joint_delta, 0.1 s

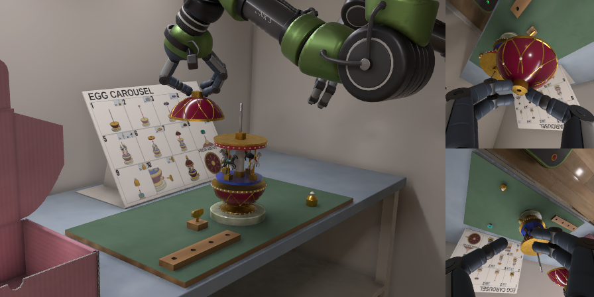R joints -30 -16 127 -38 -88 -94, 417 -101 264, 28 20 -94, -57 82 0, 35, tips 0 -26 130, 12 26 131, -12 25 130. L joints -4 1 116 -7 -78 -126, 541 144 294, 18 -43 -88, 76 63 -16, 16, tips 0 17 129, 12 -18 131, -12 -15 130. Torso joints 814. Base. Camera -168 923 422, 62 -75 -22, -77 -64 3

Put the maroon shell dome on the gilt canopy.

R500500500500500500499t500500500i500500500m500500500 L438508569465413541485t500497498i500504498m500501500 B500500500
